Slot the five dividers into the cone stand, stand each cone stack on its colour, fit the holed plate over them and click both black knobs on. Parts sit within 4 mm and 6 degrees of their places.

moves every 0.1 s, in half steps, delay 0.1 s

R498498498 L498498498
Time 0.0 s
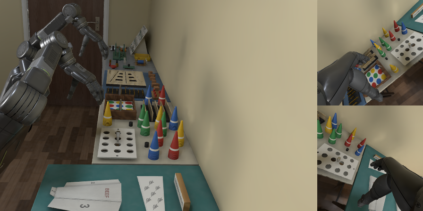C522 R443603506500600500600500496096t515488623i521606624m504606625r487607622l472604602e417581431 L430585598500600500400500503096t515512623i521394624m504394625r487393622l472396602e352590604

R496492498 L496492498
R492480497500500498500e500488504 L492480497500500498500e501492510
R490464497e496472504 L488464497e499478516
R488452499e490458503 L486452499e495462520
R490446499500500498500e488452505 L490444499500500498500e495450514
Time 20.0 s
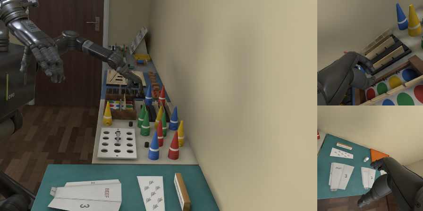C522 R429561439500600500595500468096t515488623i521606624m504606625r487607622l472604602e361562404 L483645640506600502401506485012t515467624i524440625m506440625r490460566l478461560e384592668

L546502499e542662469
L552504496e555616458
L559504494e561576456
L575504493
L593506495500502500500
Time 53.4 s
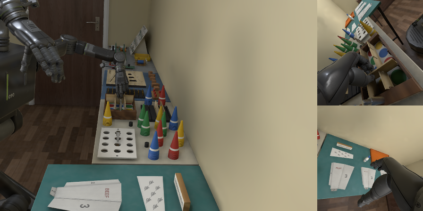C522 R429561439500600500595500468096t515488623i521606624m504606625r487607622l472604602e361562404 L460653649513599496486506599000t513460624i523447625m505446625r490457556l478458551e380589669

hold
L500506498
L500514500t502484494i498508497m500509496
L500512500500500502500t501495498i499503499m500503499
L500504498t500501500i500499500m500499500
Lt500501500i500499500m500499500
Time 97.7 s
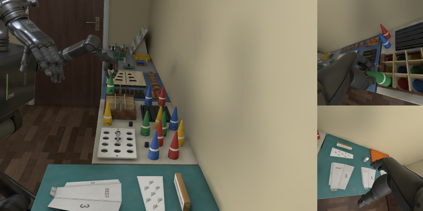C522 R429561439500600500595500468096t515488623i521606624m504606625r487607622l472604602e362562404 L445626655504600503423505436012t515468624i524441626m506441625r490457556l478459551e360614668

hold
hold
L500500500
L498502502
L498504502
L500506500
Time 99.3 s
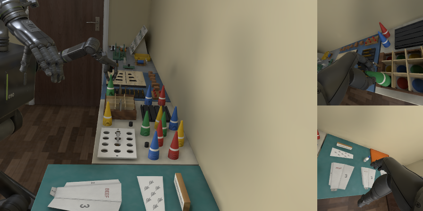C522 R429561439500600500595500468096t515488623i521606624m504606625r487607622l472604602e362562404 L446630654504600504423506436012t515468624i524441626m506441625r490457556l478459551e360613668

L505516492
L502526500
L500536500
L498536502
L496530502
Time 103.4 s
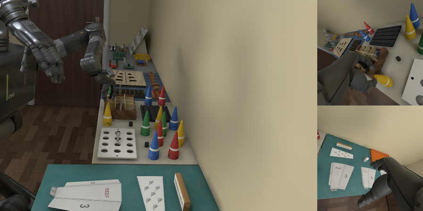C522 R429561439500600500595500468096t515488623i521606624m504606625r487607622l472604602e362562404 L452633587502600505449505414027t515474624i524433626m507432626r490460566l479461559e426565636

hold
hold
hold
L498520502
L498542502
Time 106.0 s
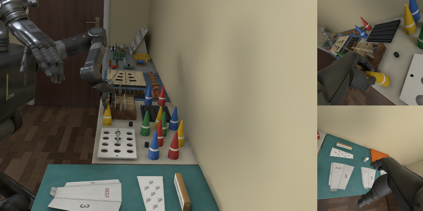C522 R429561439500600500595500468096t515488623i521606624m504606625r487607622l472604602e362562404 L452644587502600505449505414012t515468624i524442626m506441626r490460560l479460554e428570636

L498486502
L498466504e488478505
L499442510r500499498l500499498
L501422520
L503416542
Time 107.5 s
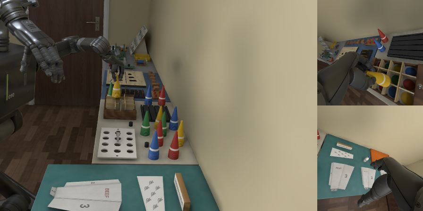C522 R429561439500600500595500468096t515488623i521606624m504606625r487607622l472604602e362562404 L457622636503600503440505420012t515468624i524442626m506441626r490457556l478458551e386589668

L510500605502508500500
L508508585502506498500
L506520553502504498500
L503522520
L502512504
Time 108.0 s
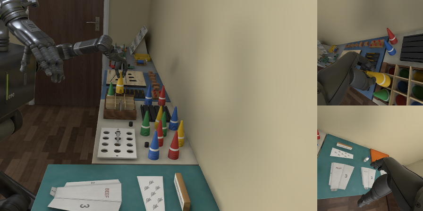C522 R429561439500600500595500468096t515488623i521606624m504606625r487607622l472604602e362562404 L459625657503600504436505424012t515468624i524442626m506441626r490457556l478458551e374601670

L500502498500500500500
hold
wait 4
L500498496
hold
hold
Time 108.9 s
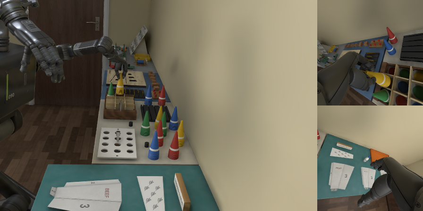C522 R429561439500600500595500468096t515488623i521606624m504606625r487607622l472604602e362562404 L459626657503600504436505424012t515468624i524442626m506441626r490457556l478458551e373602670

hold
L502498500
L504500500
L502504500
L500508500
L500508500
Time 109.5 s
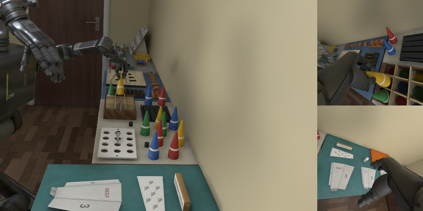C522 R429561439500600500595500468096t515488623i521606624m504606625r487607622l472604602e362562404 L459626657503600504436505424012t515468624i524442626m506441626r490457556l478458551e373601670

L500508500
L500510500
L500510498
L500506498
hold
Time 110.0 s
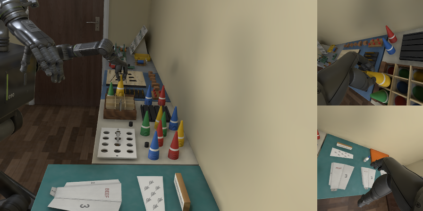C522 R429561439500600500595500468096t515488623i521606624m504606625r487607622l472604602e362562404 L459629657503600504436505424012t515468624i524442626m506441626r490457556l478458551e373602670

hold
hold
L499500490502500498500
L499504482506500498500
L499510484
L501516492
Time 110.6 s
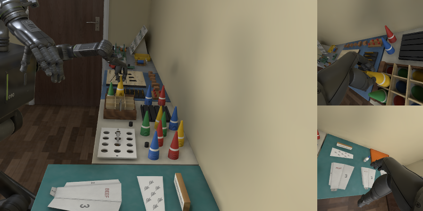C522 R429561439500600500595500468096t515488623i521606624m504606625r487607622l472604602e362562404 L459630655504600505436507424012t515468624i524442626m506441626r490457556l478458551e373601670

L500526500
L500536502
L498536504
L500530502
L500520500
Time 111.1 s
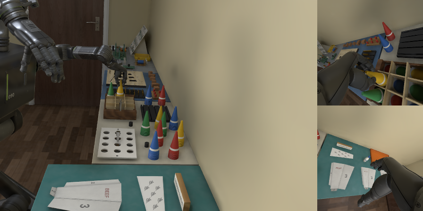C522 R429561439500600500595500468096t515488623i521606624m504606625r487607622l472604602e362562404 L459638655504600506436507424012t515468624i524442626m506441626r490457556l478458551e372602670

L500512500t501491498i499505499m500505498
Lt500497499i500502499m500502499
L500500500t500501500i500499500m500499500
Lt500501500i500498500m500498500
Lt500501500i500498500m500498500
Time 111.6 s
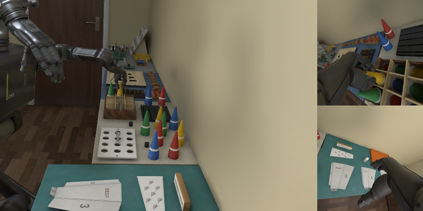C522 R429561439500600500595500468096t515488623i521606624m504606625r487607622l472604602e362562404 L459640655504600507436508424013t515469624i524441626m506440626r490457556l478458551e371602670

Lt500502500i500497500m500497500
Lt500505500i500493500m500493500r500501501l500501501
Lm500494500r500501502
Lt500502500r500502506l500501504
Lr500501504l501503505
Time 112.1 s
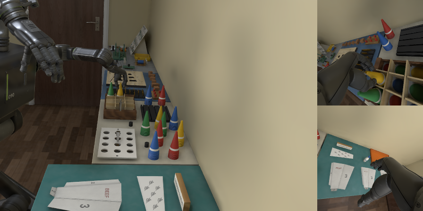C522 R429561439500600500595500468096t515488623i521606624m504606625r487607622l472604602e362562404 L459640655504600506436508424025t515474624i524434626m506433626r490458557l478459551e371602670

L500494498m500500499r500503504l501501506
L500474498r500501505
L502450500l500499503
L512426503r500499503l500500502
L529420508500502500500
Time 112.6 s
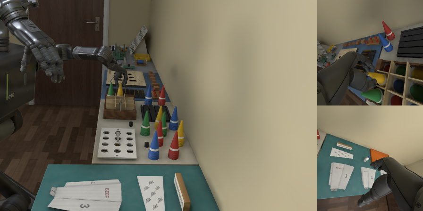C522 R429561439500600500595500468096t515488623i521606624m504606625r487607622l472604602e362562404 L460634655504600506436508424026t515474624i524433626m506432625r490460565l478460558e373601670

L561440514500506500500r500500501
L589472522500508500500
L606498528500508500500
L614512530498508500500
L612518530498510500500e574448471
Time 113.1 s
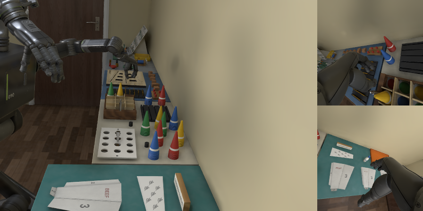C522 R429561439500600500595500468096t515488623i521606624m504606625r487607622l472604602e362562404 L478625660504600506432507427026t515474624i524433626m506432625r490460566l478461559e388589667

L614520532500510500500e579452468
L612518532500510498500
L612522530500508498500
L610520530500508498500
L604518528500508498500
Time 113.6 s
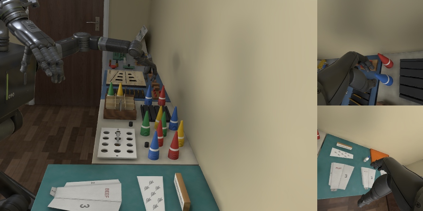C522 R429561439500600500595500468096t515488623i521606624m504606625r487607622l472604602e361562404 L506630668503600504426505433026t515474624i524433626m506432625r490460566l478461559e410581656

L585514522500508498500
L561510516
L533504510500502498500
L510500505
hold
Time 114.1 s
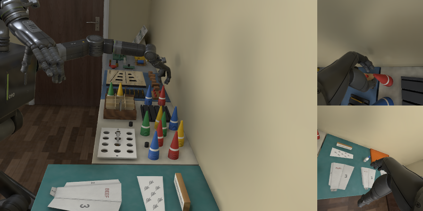C522 R429561439500600500595500468096t515488623i521606624m504606625r487607622l472604602e361562404 L523633672504600503423504436026t515474624i524433626m506432625r490460566l478461559e423582645

L496498502
hold
L498510500
L498530500
L498546502
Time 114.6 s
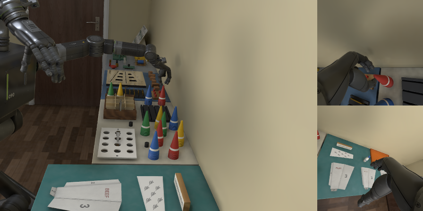C522 R429561439500600500595500468096t515488623i521606624m504606625r487607622l472604602e362562404 L523635673504600503423505436026t515474624i524433626m506432625r490460566l478461559e423584646

L498548502e504514498
L498536500
L498516498
hold
hold
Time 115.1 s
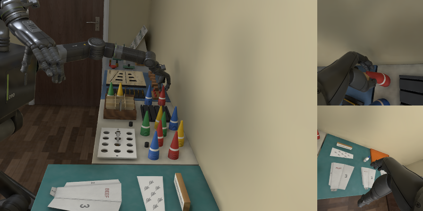C522 R429561439500600500595500468096t515488623i521606624m504606625r487607622l472604602e362562404 L523644673504600503423505436026t515474624i524433626m506432625r490460566l478461559e424586645

Lt500495500i500507499m500504500
hold
Lt500495500m500504500
Lt500496500i500505500m500504500
Lt501500500m500504500
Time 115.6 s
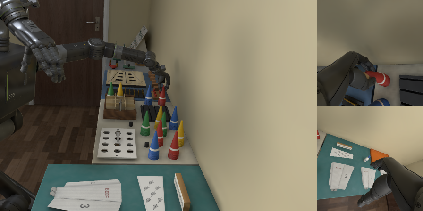C522 R429561439500600500595500468096t515488623i521606624m504606625r487607622l472604602e362562404 L523644673504600503423505436016t515469624i524439625m506436625r490460566l478461559e424586645

Lt500501500i499499500m500504500
Lm500504501
Lm500504500
Lt501496499i500502500m500500499
Lt501491498i500505499m500501498r500500498l501500499
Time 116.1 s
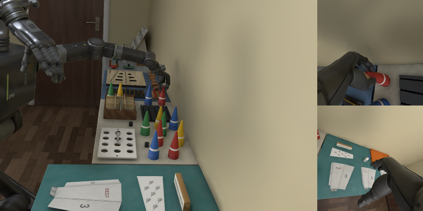C522 R429561439500600500595500468096t515488623i521606624m504606625r487607622l472604602e362562404 L523644673504600503423505436016t515471625i523439625m506441626r490460566l478461559e424586645

Lr500500497l501500497
Lm500503499
Lt500493498i499504499m500504499r500500497
Lr500500497l501500498
Lt501492498l501499498
Li499504499r500500497l501499498
Ll500500498
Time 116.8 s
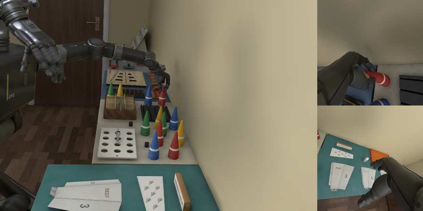C522 R429561439500600500595500468096t515488623i521606624m504606625r487607622l472604602e362562404 L523644673504600503423505436013t515468624i524440625m506441625r490460561l479460555e424586645

hold
Lr500499498l500500498
L496496500
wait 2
Lt500492498r500499499l500499499
hold
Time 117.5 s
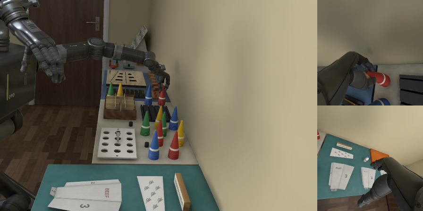C522 R429561439500600500595500468096t515488623i521606624m504606625r487607622l472604602e362562404 L522644673504600503423505436013t515468624i523440625m506441625r490459558l479460552e424586646

hold
L498474500r499498499l500499500
L496446500
L496414498
L494396498
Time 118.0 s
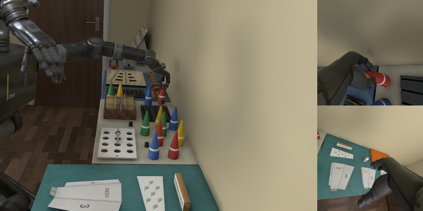C522 R429561439500600500595500468096t515488623i521606624m504606625r487607622l472604602e362562404 L522638673504600503423505436013t515468624i523440625m506441625r490457556l478458551e423583646

L486386493
L475386488500502500500e475454510
L449400478502510500500e449460536
L428416471500520500500e426474555
L408446463500526500500
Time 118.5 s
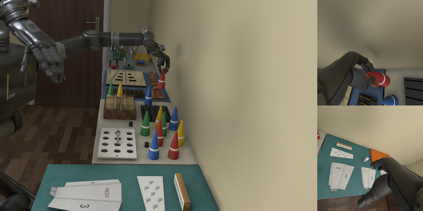C522 R429561439500600500595500468096t515488623i521606624m504606625r487607622l472604602e362562404 L518614671504600503422505438013t515468624i523440625m506441625r490457556l478458551e417575649

L399468459500530502500t501491498i499505499m499505498
L393484454500530502500t501490497i499506498
L391492454500530502500t501489497m500506497l500500499
L391498454498530500500t501488497i499507498
L389498454498530500500
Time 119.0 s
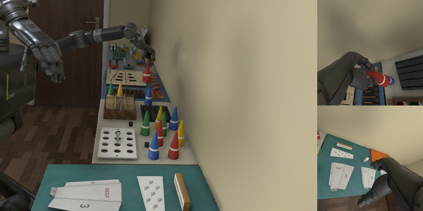C522 R429561439500600500595500468096t515488623i521606624m504606625r487607622l472604602e362562404 L491606660505600503408506460012t515468624i523441625m506441625r490457556l478458551e390585666

L389498452500530502500
L389498452500530502500
L391500452500530502500
L393506454498530502500e444572502
L399526457500530502500
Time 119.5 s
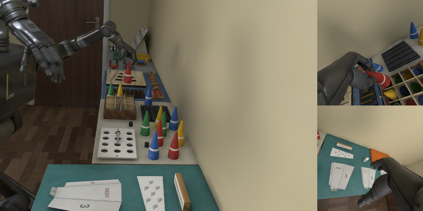C522 R429561439500600500595500468096t515488623i521606624m504606625r487607622l472604602e362562404 L464606649506600501401506484012t515468625i524441626m507441625r490457556l478458551e374601670

L411548459500530502500
L434570469500520504500e430558491
L457576481
L479568490498502502500t502490497i499505498m499505498
L490554495t501492498i499504498
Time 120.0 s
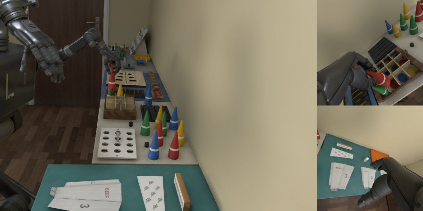C522 R429561439500600500595500468096t515488623i521606624m504606625r487607622l472604602e362562404 L447620641505600500400505500012t515468625i524441626m507441625r490457556l478458551e359615667

L498530496
L500512498m500504499l501500501
hold
hold
hold
